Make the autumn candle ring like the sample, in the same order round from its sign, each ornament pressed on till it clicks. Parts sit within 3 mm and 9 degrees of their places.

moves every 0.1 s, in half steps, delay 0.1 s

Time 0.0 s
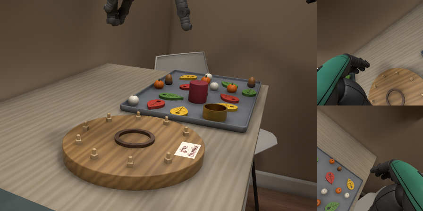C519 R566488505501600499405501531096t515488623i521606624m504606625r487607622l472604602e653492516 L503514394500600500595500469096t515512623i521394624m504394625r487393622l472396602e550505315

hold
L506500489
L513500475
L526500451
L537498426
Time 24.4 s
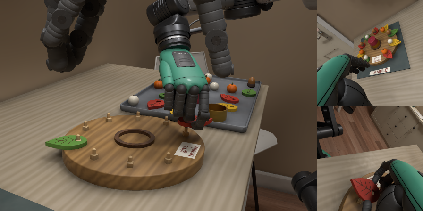C519 R521558392501600501530500405022t517521607i517571607m506545563r490543556l478542551e559505481 L502514315500600500600500492096t515512623i521394624m504394625r487393622l472396602e576496251

hold
R501500502
R501504508
R502508516501498502500
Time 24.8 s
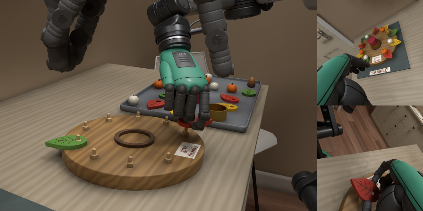C519 R522558393501600501530500405022t517521607i517572608m506545563r490543556l478542551e559505481 L502514315500600500600500492096t515512623i521394624m504394625r487393622l472396602e576496251

R505512522
R507516521502498499500
R505516513502500499500
R502514504
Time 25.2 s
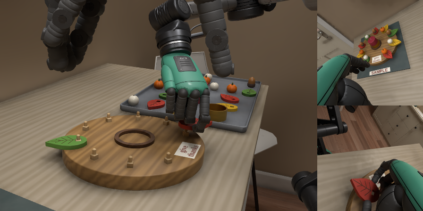C519 R523561397501600501531501405022t517521607i517572608m506545563r490543556l478542551e562506484 L502514315500600500600500492096t515512623i521394624m504394625r487393622l472396602e576496251

R500508500
hold
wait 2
R500502500
R500504500
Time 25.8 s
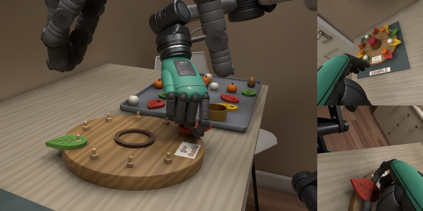C519 R523563397501600502531501405022t517521607i517572608m506545563r490543556l478542551e562506484 L502514315500600500600500492096t515512623i521394624m504394625r487393622l472396602e576496251

R500506500
R500508500
hold
hold
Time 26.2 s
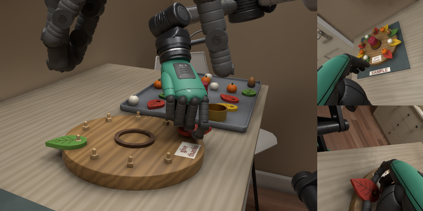C519 R522564397501600502531501405022t517521607i517572608m506545563r490543556l478542551e562507483 L502514315500600500600500492096t515512623i521394624m504394625r487393622l472396602e576496251

hold
R500504500
R500506500t500503499i500496499
R500506500t500501500i500499500
Rt500499500i500501500
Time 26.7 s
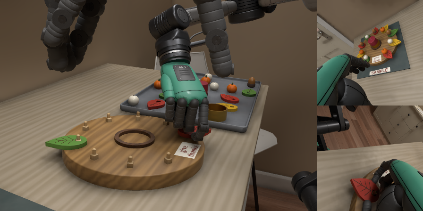C519 R522565397501600502531501405022t517521607i517572608m506545563r490543556l478542551e562507483 L502514315500600500600500492096t515512623i521394624m504394625r487393622l472396602e576496251

Rt500499500i500501500
R501496502t500498500i500502500
R505482507t500497500i500502500
R511468517500504500500t499495500i499505500m500499502r500499501l500499501e514478518
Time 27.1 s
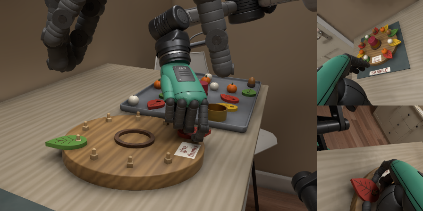C519 R522565397501600502531501405025t517519607i517574608m506545563r490543556l478542551e562507483 L502514315500600500600500492096t515512623i521394624m504394625r487393622l472396602e576496251

R524466542500510500500t499497500m500499506r500499502l500500503
R539474568500516500500r500498506l500499504
R550486585499520498500m500500506r500499504l501497504
R553494593499522498500m500500506r500499507l501498505
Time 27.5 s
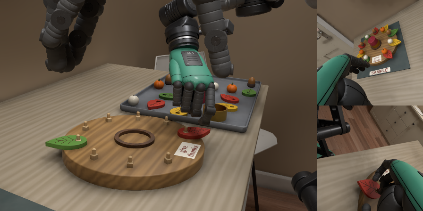C519 R527559406500600502524501403031t516515607i516578608m506544568r490542559l478541554e571503491 L502514315501600500600499492096t515512623i521394624m504394625r487393622l472396602e577496251

R553500597500522500500r500499505
R555502596500522500500m500500503r500499503
R555504596499522498500r500500501l500500501
R553508597499522498500r500500501l500500501
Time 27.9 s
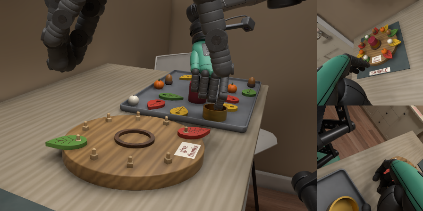C519 R539559426500600501508501400031t516515607i516579608m506544574r490540565l479539559e596496502 L502514315501600500600499492096t515512623i521394624m504394625r487393622l472396602e577496251

R552510595499522498500
R549510588500520500500e600464491
R539508568500516500500e573472487
R525508546499510498500e544484491
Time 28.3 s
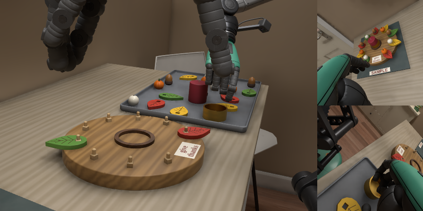C519 R550561446500600499491499400031t516515607i516579608m506544574r490540566l478539559e620486502 L502514315500600500600500492096t515512623i521394624m504394625r487393622l472396602e577496251

R514506523501504497500
R503502507
hold
hold
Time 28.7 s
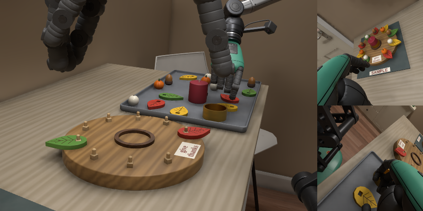C519 R554562452501600499487499401031t516515607i516579608m506544574r490540566l478539559e626484501 L502514315500600500600500492096t515512623i521394624m504394625r487393622l472396602e576496251

R500502500500496500500
R500506500500492500500
R500508500500484500500
R500512500500478500500
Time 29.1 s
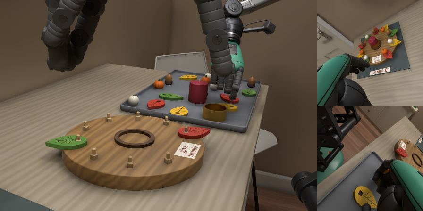C519 R554562452501600499490499401031t516515607i516579608m506544574r490540566l478539559e625484501 L502514315500600500600500492096t515512623i521394624m504394625r487393622l472396602e576496251

R500522500500482500500
R500532500500488500500
R500532500
R500524500t500502499i500497499
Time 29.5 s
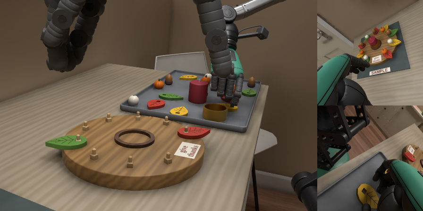C519 R553567452501600499502499400031t516515607i516579608m506544574r490540566l478539559e620486502 L502514315500600500600500492096t515512623i521394624m504394625r487393622l472396602e576496251

R500514500t501505499i501495500
R502506499i501495500
Rt501505500i501495500
Rt500499500i500499500
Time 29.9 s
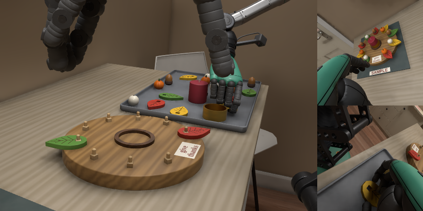C519 R553570452501600499503499400025t517519606i517574608m506544574r490540566l478539559e619487503 L502514315500600500600500492096t515512623i521394624m504394625r487393622l472396602e576496251

Rt499503499i500496499m500500499r500500499l501500499
Rt500507498i501492497m500500497r500500497l501500497
R500498500t501511497i502490496
R497484499t501510498m500500497r500500497l501500497
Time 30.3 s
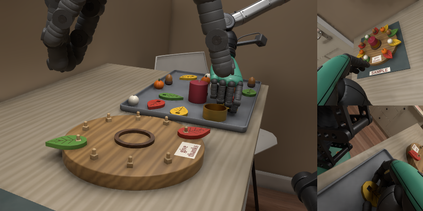C519 R553571452501600499503499400023t516520606i517573607m506544573r490540565l479539558e619487503 L502514315500600500600500492096t515512623i521394624m504394625r487393622l472396602e576496251

R490468496500502500500t501511497i501490497m500500497r500500497
R468454481500510500500m500500497r500500497l500500498
R445450466500516500500t501512497i501489497m500500497r500500497l500500498
R423458456500522500500m500500497r500500497l500500498
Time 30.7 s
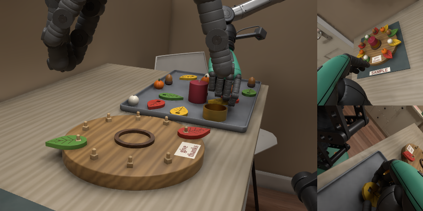C519 R551565450501600499500499400022t517521606i517572607m506544569r490540561l479539555e619487503 L502514315500600500600500492096t515512623i521394624m504394625r487393622l472396602e576496251

R410468448500526500500
R404478444500528500500m500500497r500501498l500501498
R404484444501528502500
R406488444501528502500
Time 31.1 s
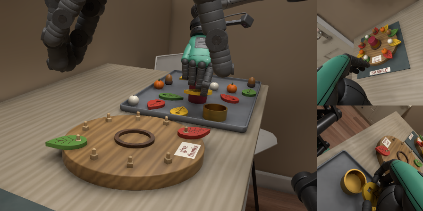C519 R533557440502600499482500402022t517521607i517572608m506544565r491540558l479540553e604492503 L502514315500600500600500492096t515512623i521394624m504394625r487393622l472396602e576496251

R403490443501530502500m500501498r499501499l500501499e412518480
R403494443501530502500
R401498443501528502500
R404502444499528503500r500502499l500501500
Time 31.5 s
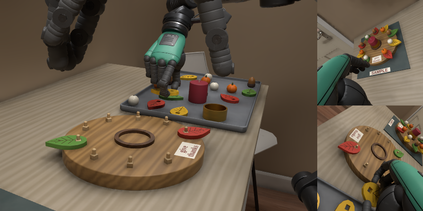C519 R512555428502600500462501408022t517521607i517572608m506545563r490541557l478541551e585497499 L502514315500600500600500492096t515512623i521394624m504394625r487393622l472396602e576496251

R404504444499528503500
R411510448501528502500
R420514453501524502500e433506452
R441518466502518504500
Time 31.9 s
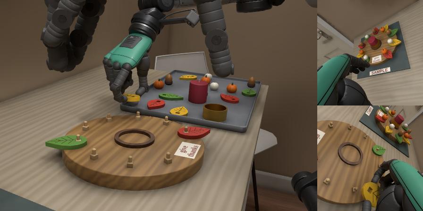C519 R492556416502600500444501417022t517521607i517572608m506545562r490543556l478542551e568501489 L502514315500600500600500492096t515512623i521394624m504394625r487393622l472396602e576496251

R462518481502512504500
R484512492
hold
R501502502
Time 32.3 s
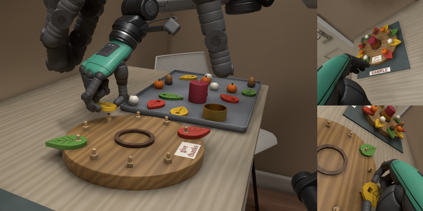C519 R482559410501600500436501423022t517521607i517572608m506545562r490543556l478542551e560502483 L502514315500600500600500492096t515512623i521394624m504394625r487393622l472396602e576496251

hold
hold
R502502499504506500500
R503502497509512501500
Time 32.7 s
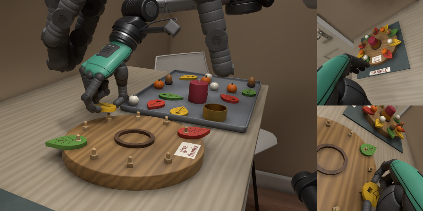C519 R482560411501600500436501423022t517521607i517572608m506545562r490543556l478542551e560502483 L502514315500600500600500492096t515512623i521394624m504394625r487393622l472396602e576496251

R502502495511512500500
R501504497511512500500
R499506498
R500508500503502501500
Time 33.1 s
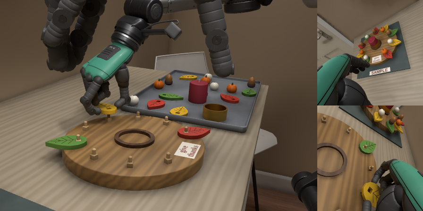C519 R483561410501600507429506429022t517521607i517572608m506545562r490543556l478542551e559501482 L502514315500600500600500492096t515512623i521394624m504394625r487393622l472396602e576496251

R501512502
R503512501
R502512499
R499510498
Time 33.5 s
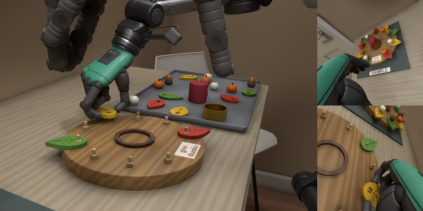C519 R483563411501600508429506430022t517521607i517572608m506545562r490543556l478542551e559502482 L502514315500600500600500492096t515512623i521394624m504394625r487393622l472396602e576496251

R500506500
hold
hold
hold
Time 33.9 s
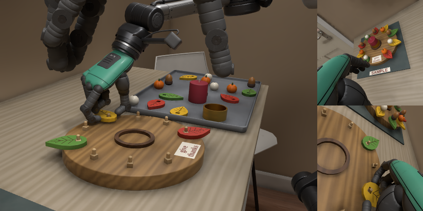C519 R483565411501600508429506430022t517521607i517572608m506545562r490543556l478542551e559503482 L502514315500600500600500492096t515512623i521394624m504394625r487393622l472396602e576496251

R500502500
R500506500t500509497i501492498
R502506499t500503499i501497499
R502504499t500499500i500501500
Rt500498500
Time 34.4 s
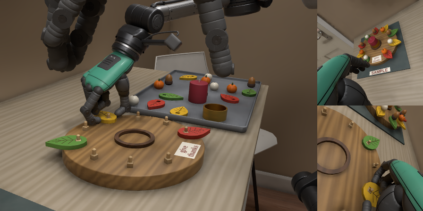C519 R483565410501600508429506430023t517521607i517572608m506545562r490543556l478542551e559503482 L502514315500600500600500492096t515512623i521394624m504394625r487393622l472396602e576496251

R501498502t500497500i500502500
R504486509500504500500t498497500i499503500
R508472520500508500500t499496500i499506500m500499502r500499501l500499501
R520470544500516500500i499505500m500499506r500500503l500500503
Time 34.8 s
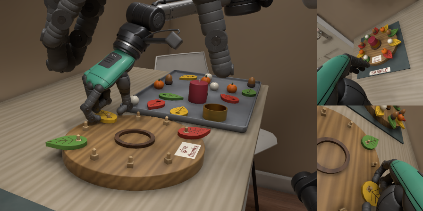C519 R483564411501600508427506431028t516517607i516575607m506545562r490543556l478542551e560503482 L502514315501600500600499492096t515512623i521394624m504394625r487393622l472396602e576496251

R532476567497526499500t500499500r500499504l500499504e551478544
R539484584497532499500i500501500m500500506r500498507l501497504
R542490593498536501500i500499500m500500506l501498504
R546496596498536501500r500499505l501499504
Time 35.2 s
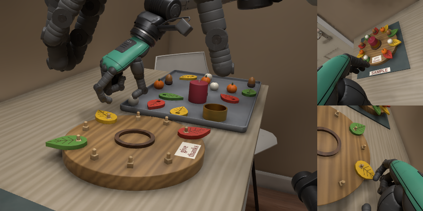C519 R490559426502600507415505447031t516516607i516579607m506544570r490541562l478539556e570499491 L502514315500600500600500492096t515512623i521394624m504394625r487393622l472396602e576496251

R545496594499536498500m500500503r500500502l500500502
R543498595499536498500r500500501l500500502
R543500595498536501500
R543500595498536501500
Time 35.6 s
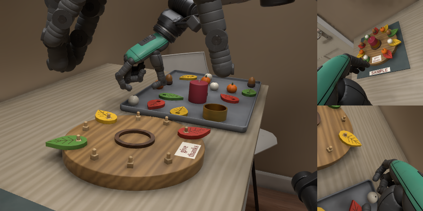C519 R500559447503600504404504472030t516516607i516578608m506544574r490540565l478539559e588496500 L502514315501600500600499492096t515512623i521394624m504394625r487393622l472396602e576496251

R545500594500536500500
R545500594500536500500
R543500595498538501500
R544502597498536501500
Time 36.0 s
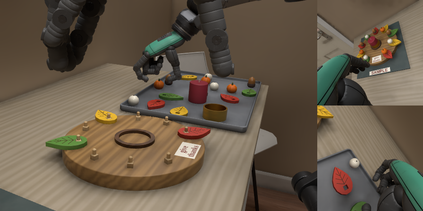C519 R509559467503600502400503499030t516516607i516578608m506544574r490540566l478539560e605492503 L502514315500600500600500492096t515512623i521394624m504394625r487393622l472396602e576496251

R545502594500536500500
R545504594500536500500e559490495
R543504595500536500500e555490492
R543504595499538503500e550488490
